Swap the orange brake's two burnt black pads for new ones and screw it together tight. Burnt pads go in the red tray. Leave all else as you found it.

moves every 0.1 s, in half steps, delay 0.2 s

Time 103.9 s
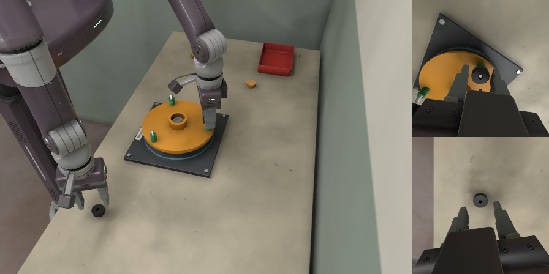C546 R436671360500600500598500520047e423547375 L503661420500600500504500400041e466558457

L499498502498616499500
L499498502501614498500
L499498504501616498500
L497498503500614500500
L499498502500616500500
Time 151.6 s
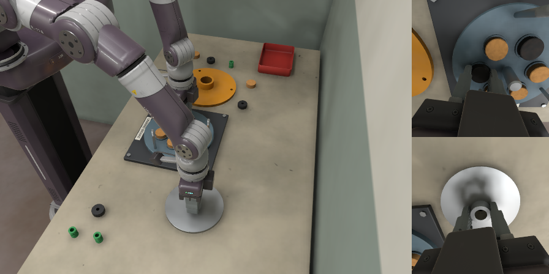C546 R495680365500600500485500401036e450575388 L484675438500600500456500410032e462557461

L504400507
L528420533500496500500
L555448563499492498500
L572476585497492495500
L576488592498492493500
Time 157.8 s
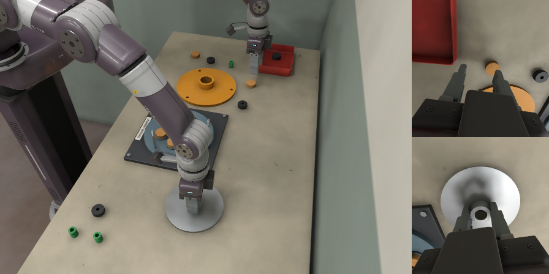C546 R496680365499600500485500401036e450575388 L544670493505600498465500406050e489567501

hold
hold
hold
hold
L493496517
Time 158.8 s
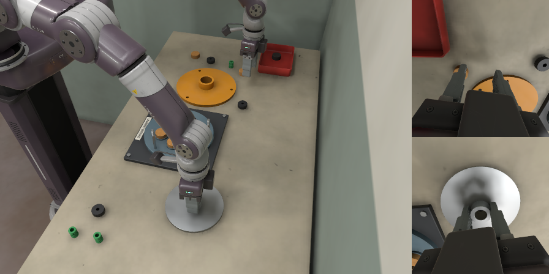C546 R496680365499600500485500401036e450575388 L539671494500600500460500409050e488566501

L493500517
hold
hold
hold
L494516515
L490532526
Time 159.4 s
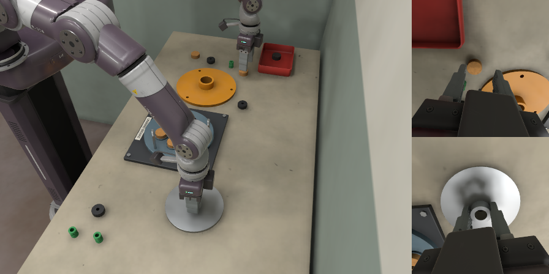C546 R496680365499600500485500401036e450575388 L537671502500600500460500409050e488565506

L492540521500498500500
L496538507
L498526501
L498514499
hold
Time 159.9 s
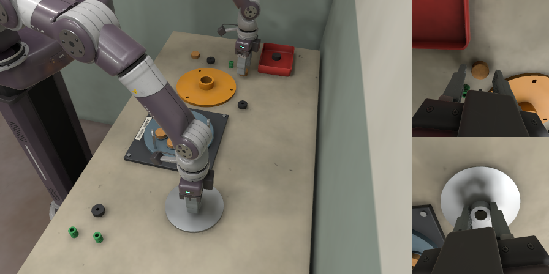C546 R496680365500600500485500401036e450575388 L536678506500600500460500408050e489570508

hold
hold
L498498501500500500460
L498498501500500500460
L498498499500500500461
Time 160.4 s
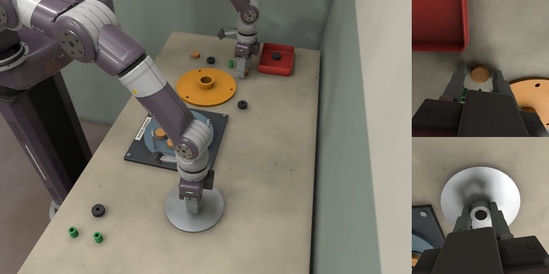C546 R496680365500600500485500401036e450575388 L536681505500600500460500408050e489572508

hold
hold
hold
L499482502
L496460499
L485434481500502500500
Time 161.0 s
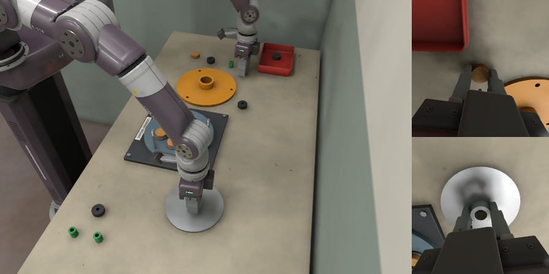C546 R496680365500600500485500401036e450575388 L536681505500600500460500408032e489572508

L468420458
L453424437
L442438425499502502500
L436452418
L435460413499502502500
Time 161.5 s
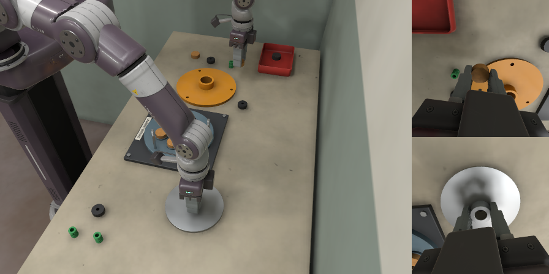C546 R496680365499600500485500401036e450575388 L529664496501600500460500409032e484557503

L432466410
L432470410499502502500
L430476410
L432478410
L430482410498502501500
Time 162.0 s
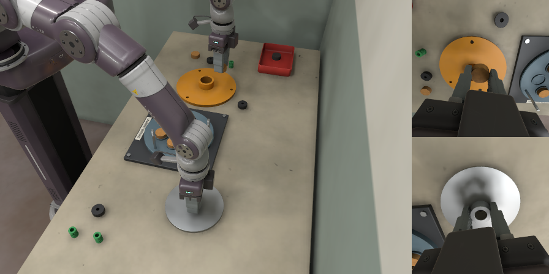C546 R496680365499600500485500401036e450575388 L512655474501600501458501409032e474543490

L430486410
L430492410499502502500
L430498408
L433512413499504502500
L439530422
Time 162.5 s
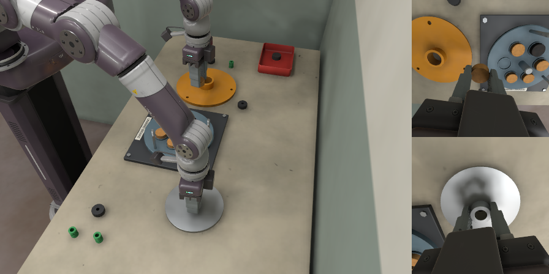C546 R496680365499600500485500401036e450575388 L494652451500600501457501410032e463539476

L460562451
L485586481498500499500
L497582497
L498560501
L498532501
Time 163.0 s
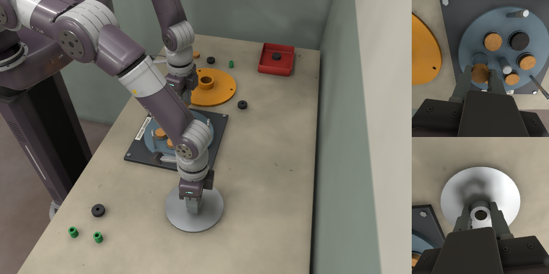C546 R495680365500600500485500401036e450575388 L484664438500600501456501410032e459548464

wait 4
L499498502
hold
hold
L499498502
hold
hold
L499502502
L499506504
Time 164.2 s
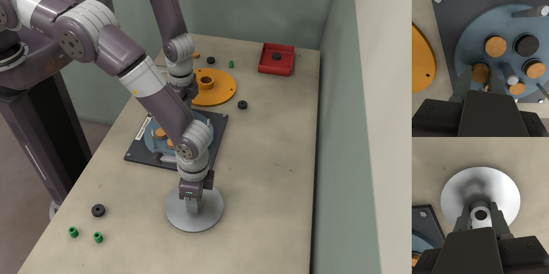C546 R495680365499600500485500401036e450575388 L484672438500600500456500410032e461554462

L499514504
L499520502
L498514501
L498504501
hold
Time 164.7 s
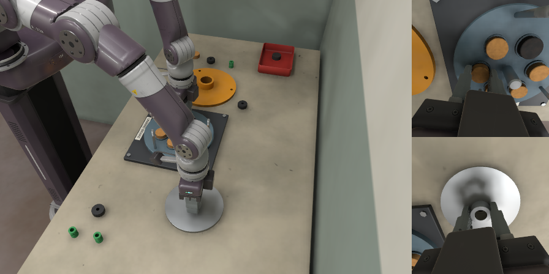C546 R495680365500600500485500401036e450575388 L485675438500600500456500410032e462556461

hold
L498502501500500500511
hold
hold
hold
L499480502
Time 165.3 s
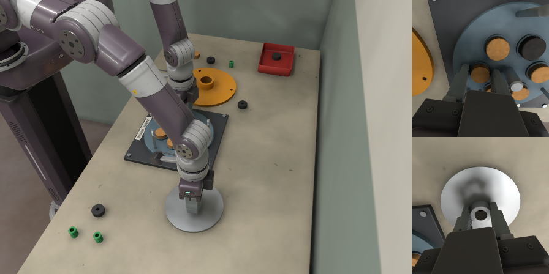C546 R495680365499600500485500401036e450575388 L484676438500600501456500410043e462557461

L499450502
L500420500
L500402500
L505410483500492500500
L512444449500478500500
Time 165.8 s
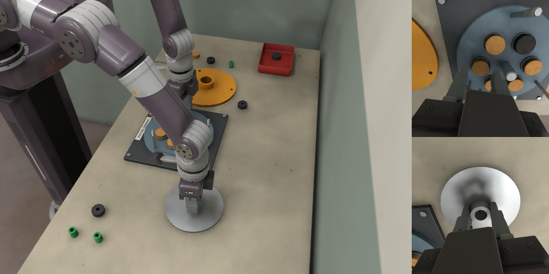C546 R495680365499600500485500401036e450575388 L484667438500600500456500410043e460550463

L520476422499466502500
L523496417499462502500
L520504429500460500500
L513508447500460500500
L507506467498450499500
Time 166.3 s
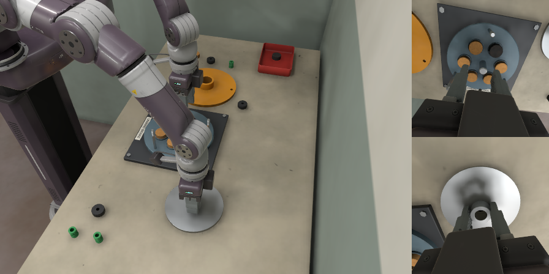C546 R495680365500600500485500401036e450575388 L488654426500600500472500404043e457546460

L504502487498434499500
L500500500498420499500
L499498502498414499500
L498498501500432500500
L498498501500466500500
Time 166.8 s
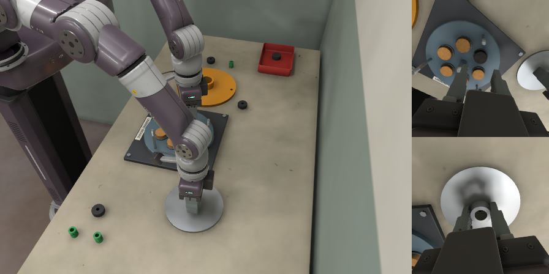C546 R495680365500600500485500401036e450575388 L490656416500600500527500404043e458552456

hold
hold
L499522502
L501546502
L499558504
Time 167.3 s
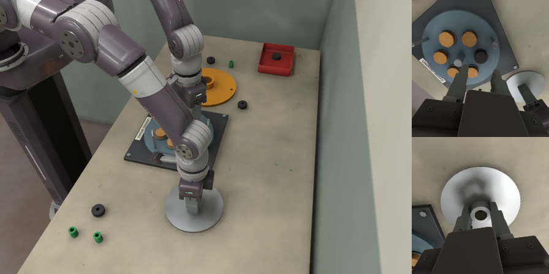C546 R495680365499600500485500401035e450575388 L490656416500600500556500417043e458552456

L499556504
L498556501
L499554502
L499538502
L499518502
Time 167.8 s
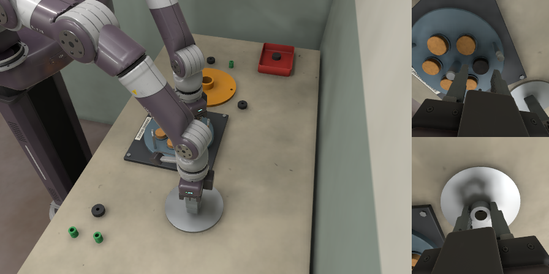C546 R495680365500600500485500401035e450575388 L491669416499600500555501417043e461562453

hold
hold
hold
L499500502500500500460
L499500502500500500460
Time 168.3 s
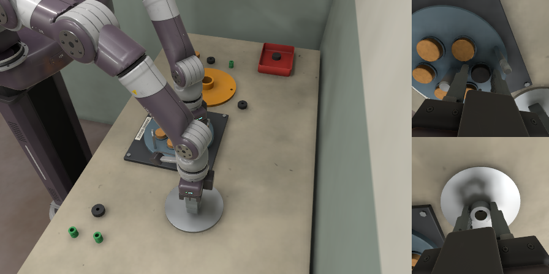C546 R495680365500600500485500401035e450575388 L491675416500600500555500417043e461567453

L499498502500500500462
hold
L498498501
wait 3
L499466502
L499432502
L499406502
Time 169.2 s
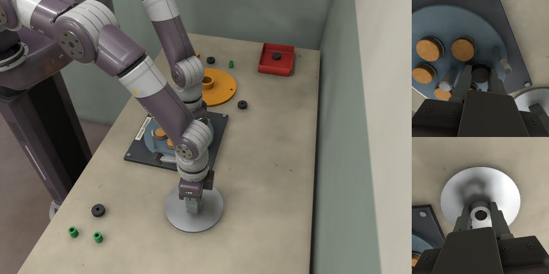C546 R495680365499600500485500401035e450575388 L490675416500600500555500417032e461567452

L504402507
L525420536502502499500
L549448570503506497500
L564476591504508495500
L570490597504508495500
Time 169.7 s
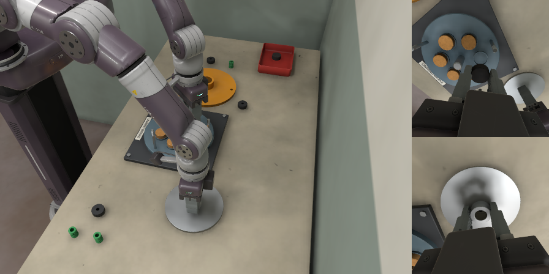C546 R495680365499600500485500401035e450575388 L493655419501600500555500417032e459551458

L570498597504508493500
L570502599506508493500
L570506599506506493500
L572508599504506493500
L572508599504508493500
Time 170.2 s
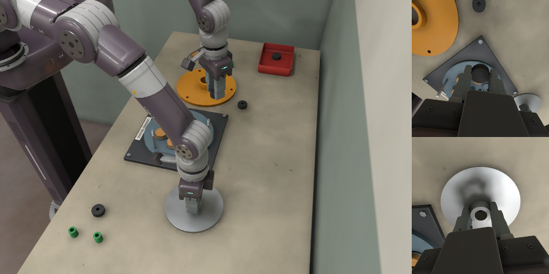C546 R495680365500600500485500401035e450575388 L508652440505600502549499413032e468547470

L570510599504508493500
L570512599504508493500
L570514597504508493500
L570516597504508493500
L570516597502508492500
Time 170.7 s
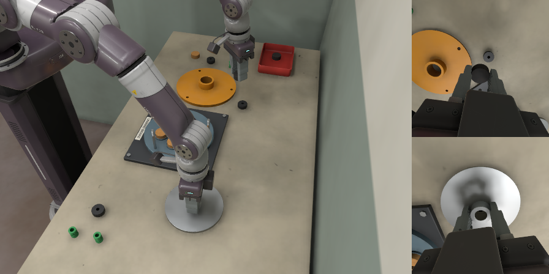C546 R495680365500600500485500401035e450575388 L527655464509599505544500410032e477550484

L570518597502508492500
L570518597504508493500
L568520596504506493500
L567522596502506492500
L565526593502508492500
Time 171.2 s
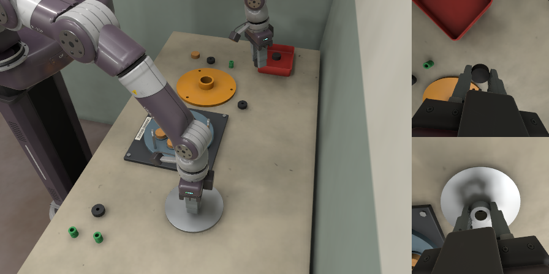C546 R495680365500600500485500401035e450575388 L547660491515599506537500407032e486559497

L562528588502508492500
L549524570505508491500
L534518549504508493500
L518508526502504494500
hold
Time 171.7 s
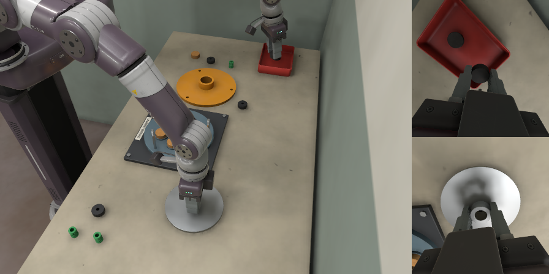C546 R495680365500600500485500401035e450575388 L563666511520598506531500405032e492575510

L498498501501500498500
hold
L496500499
L489508501
L481518501
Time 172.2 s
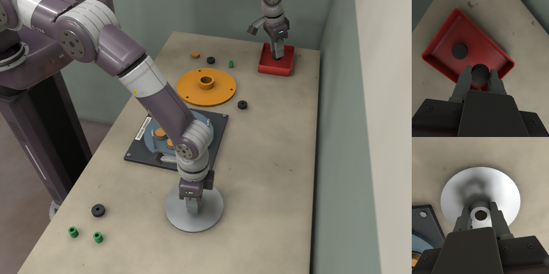C546 R496680365499600500485500401035e450575388 L566668516523597507529500404032e492578511

L483528501
L491536502
L496536501
L498530499
L496522499
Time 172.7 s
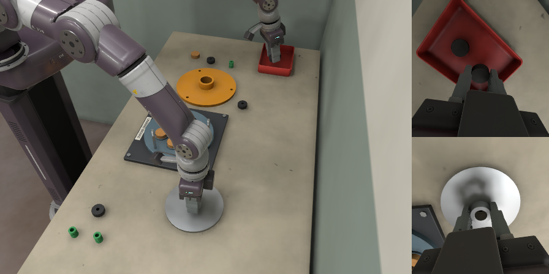C546 R496680365500600500485500401035e450575388 L564674516523597507529500404032e492581512

L496516501
L498508501
hold
hold
L498504501500500500511
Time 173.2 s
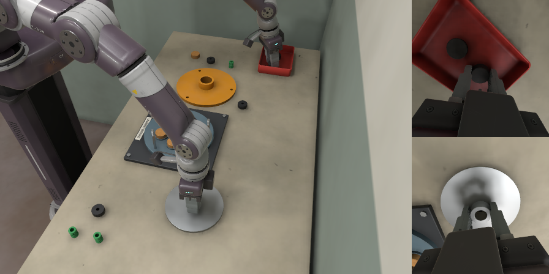C546 R496680365500600500485500401035e450575388 L564679516523597507529500404032e492586512

hold
hold
hold
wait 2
L498490499
L496462499
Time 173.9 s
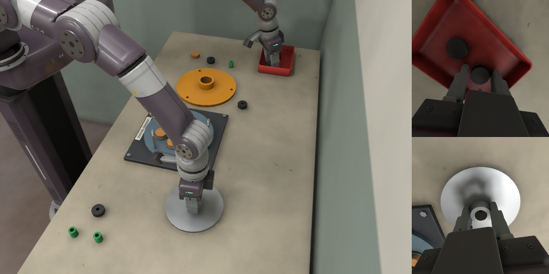C546 R496680365500600500485500401035e450575388 L564680516523597507529500404043e492587512

L491434502500502500507
L460430508499512504500
L425444516498520508500
L398464523499526510500
L387482526499526512500
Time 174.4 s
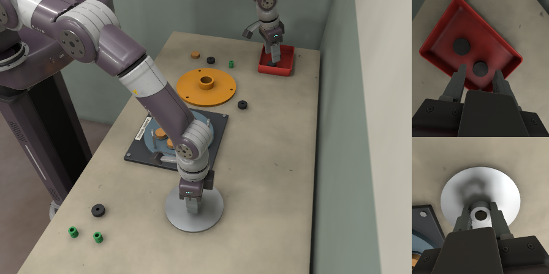C546 R496680365499600500485500401035e450575388 L561670517523597506525500403050e491574512

L382494527499526512500
L382500527499528512500
L382504527499528510500
L382506527501526513500
L382508529501526513500
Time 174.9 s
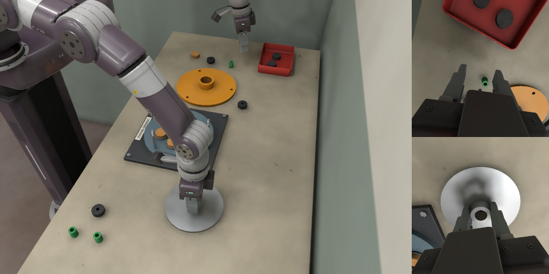C546 R496680365499600500485500401035e450575388 L536666523516599501505500400050e482554518

L382512529501528511500
L387516526503528511500
L393516524503528511500
L414514519503526511500
L437512516503524511500
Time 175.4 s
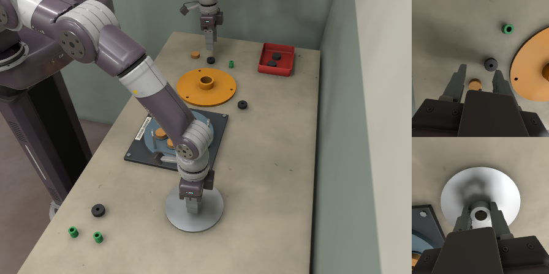C546 R496680365499600500485500401035e450575388 L504669531507600499478500403050e474548525

L464508509502516507500
hold
hold
hold
L498516499
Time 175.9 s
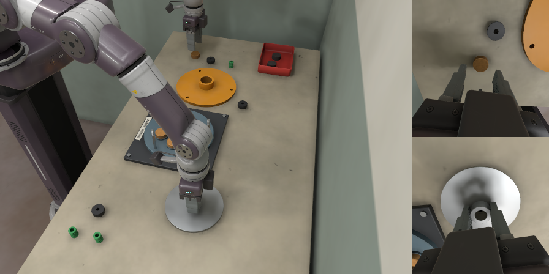C546 R496680365499600500485500401035e450575388 L491671534500600500462500408050e472548528

L496532499
L496540499
L498536499
L498526499
L498514501
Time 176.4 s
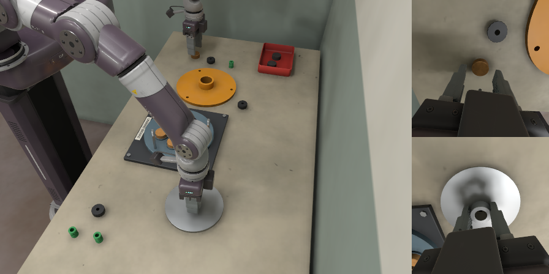C546 R496680365500600500485500401035e450575388 L491677534500600500462500408050e474552529

L498504501
hold
hold
L498498499500500500460
L498498499500500500460
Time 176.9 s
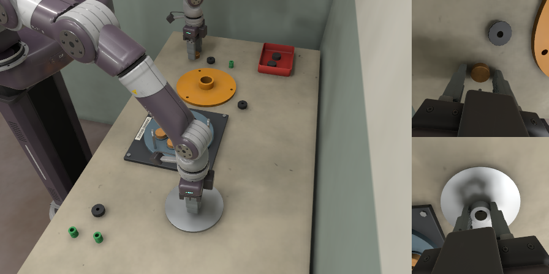C546 R496680365500600500485500401035e450575388 L491681534500600500462500408050e475556530

L498500499500500500460
L498500499500500500490
L498500499500500500490
L498500499500500500490
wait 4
L498482499
L499462498500502500500
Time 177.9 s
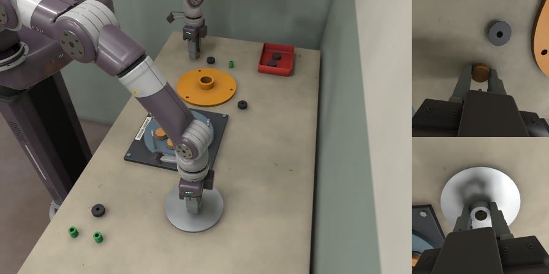C546 R495680365500600500485500401035e450575388 L491681534500600500462500408032e475556529

L500442479500516500500
L497434458500528500500
L499438437500536500500
L499452423499538502500
L501462415499538502500
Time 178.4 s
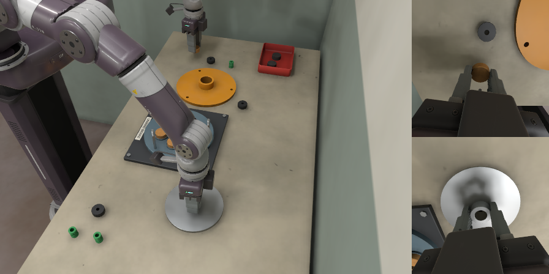C546 R495680365499600500485500401035e450575388 L491673531500600500455500411032e472547525

L500468413498538499500
L500472411498538499500
L499476408498536501500
L499478408498536501500
L499478408498538499500
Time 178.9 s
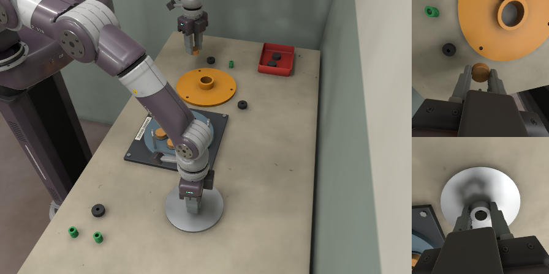C546 R495680365499600500485500401035e450575388 L491661508500600501426501433032e468538509

L499480408498538499500
L499482406498538499500
L499486406498538501500
L501486407498536501500
L499488406498536499500
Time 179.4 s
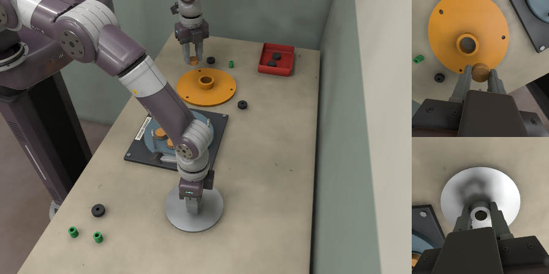C546 R495680365499600500485500401035e450575388 L490656485500600501408501461032e464535493

L499488406498538499500
L499490406498538499500
L499490408498538501500
L499492408499538502500
L499494406498538499500
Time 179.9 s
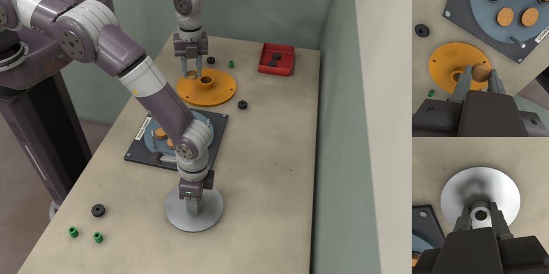C546 R495680365499600500485500401035e450575388 L491653461500600501400500493032e461536480

L499496406498536499500
L499498408498536499500
L501500407498538499500
L501504409498538499500
L499516415498538499500
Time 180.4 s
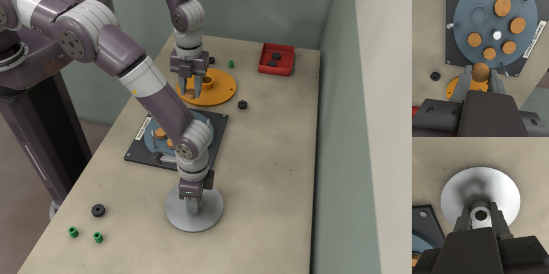C546 R495680365500600500485500401035e450575388 L490652437500600501403500526032e459541467

L499530423498536499500
L499560452498522499500
L499584483
L498580499
L499558504
